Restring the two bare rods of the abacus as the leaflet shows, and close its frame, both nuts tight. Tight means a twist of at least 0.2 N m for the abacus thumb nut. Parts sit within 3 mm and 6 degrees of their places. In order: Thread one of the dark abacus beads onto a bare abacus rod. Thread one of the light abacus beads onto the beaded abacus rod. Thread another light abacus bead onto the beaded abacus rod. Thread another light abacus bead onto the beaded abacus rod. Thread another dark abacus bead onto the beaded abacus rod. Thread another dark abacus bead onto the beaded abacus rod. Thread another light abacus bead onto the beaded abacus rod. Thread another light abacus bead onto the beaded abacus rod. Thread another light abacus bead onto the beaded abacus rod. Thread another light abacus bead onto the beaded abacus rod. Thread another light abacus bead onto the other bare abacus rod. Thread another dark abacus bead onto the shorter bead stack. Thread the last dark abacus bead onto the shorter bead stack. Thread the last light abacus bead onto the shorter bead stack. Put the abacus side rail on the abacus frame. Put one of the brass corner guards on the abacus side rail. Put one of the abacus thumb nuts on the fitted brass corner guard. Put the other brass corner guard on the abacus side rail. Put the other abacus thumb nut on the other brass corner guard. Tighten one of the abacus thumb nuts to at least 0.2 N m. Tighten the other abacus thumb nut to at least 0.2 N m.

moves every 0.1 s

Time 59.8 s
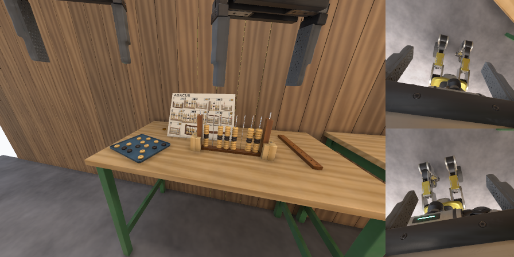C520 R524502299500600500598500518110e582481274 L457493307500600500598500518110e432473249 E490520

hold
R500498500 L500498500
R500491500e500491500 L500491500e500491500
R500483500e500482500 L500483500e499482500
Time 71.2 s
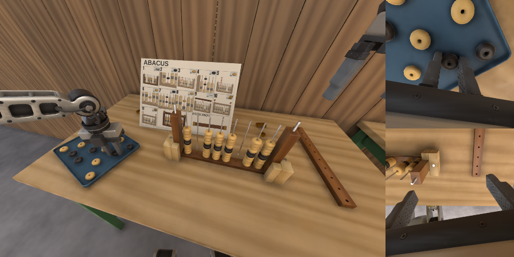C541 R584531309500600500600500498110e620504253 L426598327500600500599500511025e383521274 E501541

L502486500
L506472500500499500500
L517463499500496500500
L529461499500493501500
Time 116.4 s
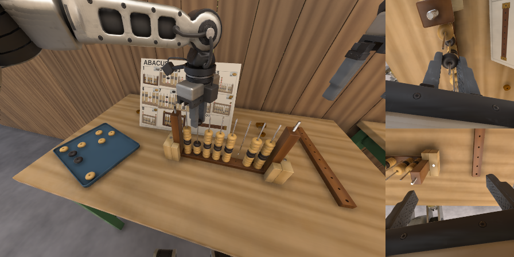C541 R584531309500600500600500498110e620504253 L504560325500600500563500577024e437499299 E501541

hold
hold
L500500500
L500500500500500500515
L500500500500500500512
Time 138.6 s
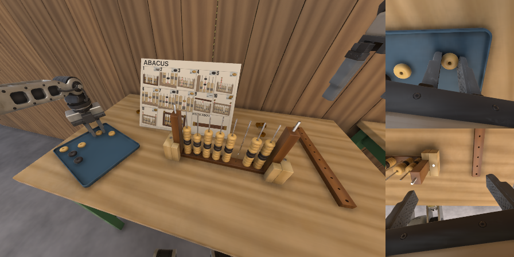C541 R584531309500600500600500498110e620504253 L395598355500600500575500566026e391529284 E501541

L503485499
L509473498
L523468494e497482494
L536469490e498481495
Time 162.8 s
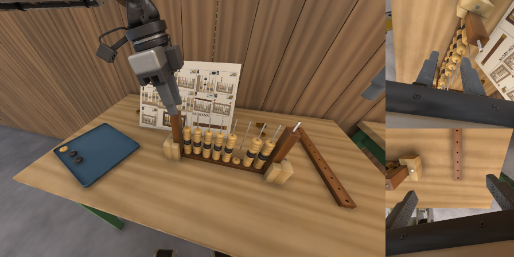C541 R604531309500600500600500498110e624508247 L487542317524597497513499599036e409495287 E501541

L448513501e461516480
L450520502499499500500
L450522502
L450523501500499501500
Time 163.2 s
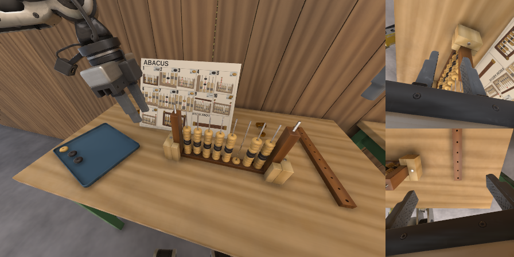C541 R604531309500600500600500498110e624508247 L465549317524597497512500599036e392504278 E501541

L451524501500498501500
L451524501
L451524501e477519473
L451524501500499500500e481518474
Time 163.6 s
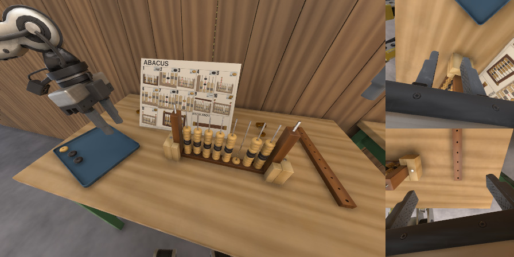C541 R604531309500600500600500498110e624508247 L443559318524597497510500599036e381514267 E501541

L451523501e483519474
L451524501500499501500e486519476
L451524501500499501500e489516478
L451524501
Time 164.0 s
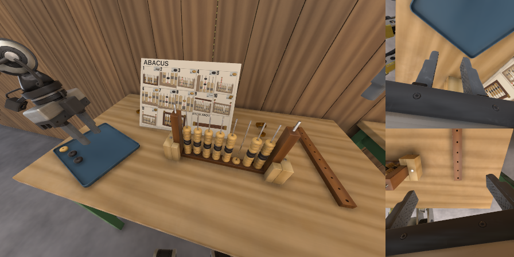C541 R604531309500600500600500498110e624508247 L422570318524597498509500600036e374521256 E501541

L450524502500499500500
L452525502
L454525501500499501500
L464525501
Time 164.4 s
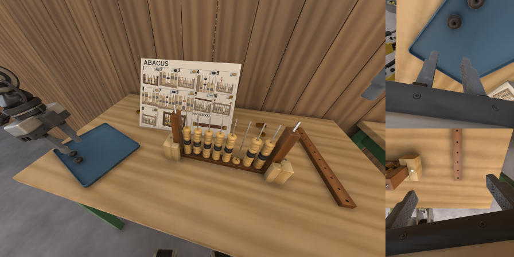C541 R604531309500600500600500498110e624508247 L401580319524597498508500600036e372527250 E501541

L478525500
L491519500
L498509500501499500500
hold
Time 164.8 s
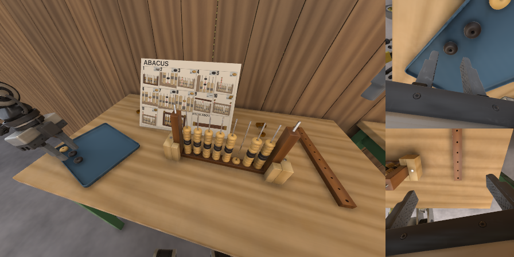C541 R604531309500600500600500498110e624508247 L395588319524597498507500600036e372529248 E501541

L500499500
hold
hold
L502508500499500500500
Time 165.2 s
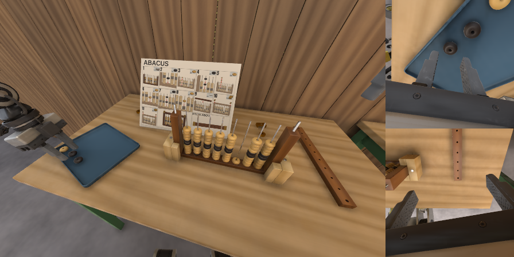C541 R604531309500600500600500498110e624508247 L395588319524597499507499600036e372529248 E501541

L504516500
L505517500
L504514500
L503513500
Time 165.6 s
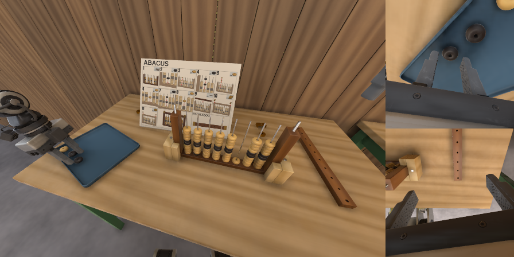C541 R604531309500600500600500498110e624508247 L397594319524597498507500600036e372529250 E501541

L503511500
L502507500
hold
hold
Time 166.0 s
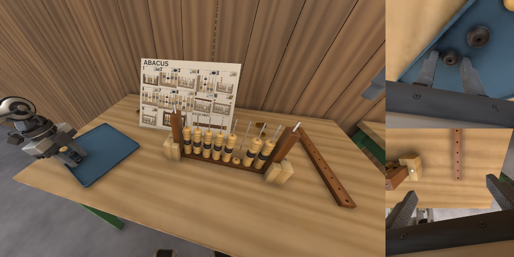C541 R604531309500600500600500498110e624508247 L398598319524597498507500600036e372530250 E501541

L500499500500500500481
hold
hold
hold
L500498500
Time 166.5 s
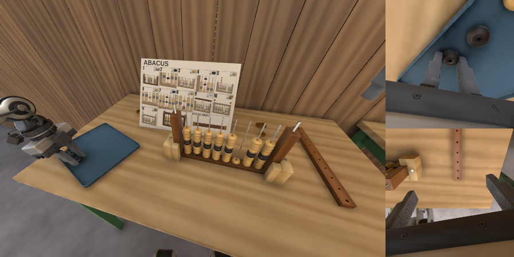C541 R604531309500600500600500498110e624508247 L398598319524597498507500600024e372530250 E501541

L503487500500500500490
L508474500
L522469499
L536470499500501500500e503490507
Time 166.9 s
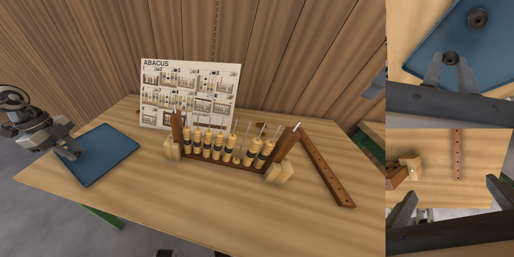C541 R604531309500600500600500498110e624508247 L402589319524597498507500600024e372528250 E501541

L543472499
L545473499499501500500
L546475499
L547474499500501499500
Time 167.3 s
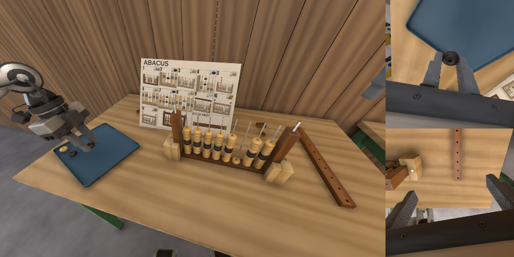C541 R604531309500600500600500498110e624508247 L422577318523597497508501600024e374523256 E501541

L547474499
L546474499500501500500e513481523
L546475499500502500500e516478524
L547474499e518479524
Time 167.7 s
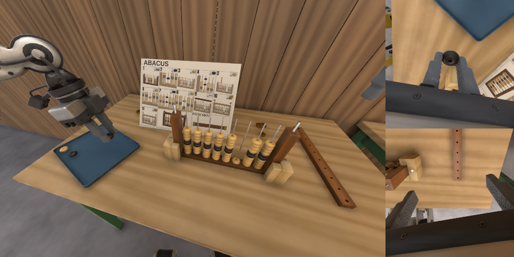C541 R604531309500600500600500498110e624508247 L442566318523597497510500599024e380516266 E501541

L546474499e522479525
L546474499500501499500e524478524
L546474499e527478523
L546475499e530479523
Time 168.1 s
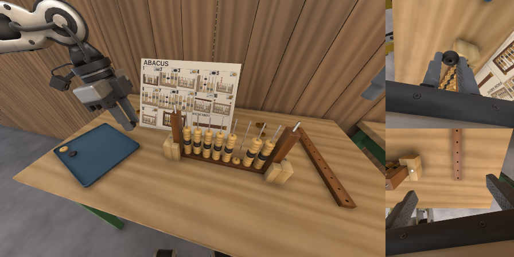C541 R604531309500600500600500498110e624508247 L462554317524597497511500599024e390506277 E501541

L546475500500501500500e532479521
L546475500e534480520
L548478499500501499500e536481518
L549483499500501499500
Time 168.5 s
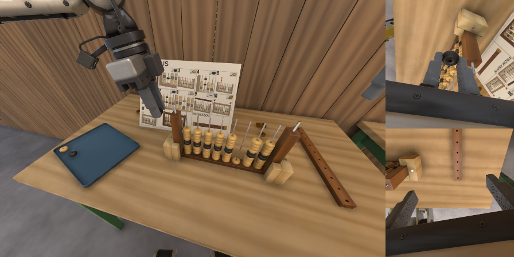C541 R604531309500600500600500498110e624508247 L482544317523597496512501599024e405497286 E501541

L550491499
L552498499500501500500
L553501499500502500500
L553502499e546494511
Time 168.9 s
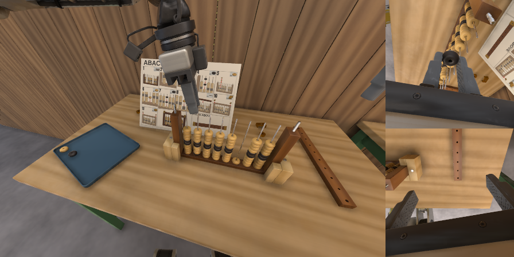C541 R604531309500600500600500498110e624508247 L504542316523597495514501599024e425493293 E501541

L552502499501501499500e547495507
L552502499501501499500
L551502499
L548502499500501500500
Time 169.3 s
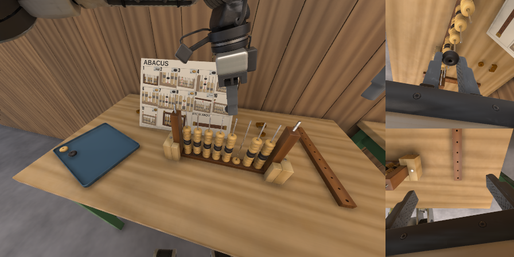C541 R604531309500600500600500498110e624508247 L527543316523597495516501599024e446493296 E501541

L538503499
L527505500
L513504501501500499500
hold
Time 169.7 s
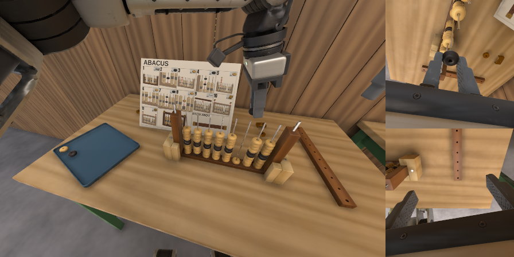C541 R604531309500600500600500498110e624508247 L539544315523597495517501599024e458495295 E501541

hold
hold
L500508499
L500517499
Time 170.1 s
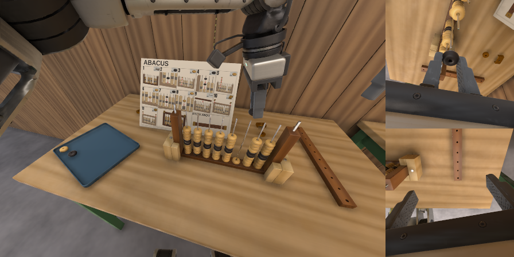C541 R604531309500600500600500498110e624508247 L539544316524597496517500599024e458495296 E501541

L499519500
L499517500
L500518500
L500519500
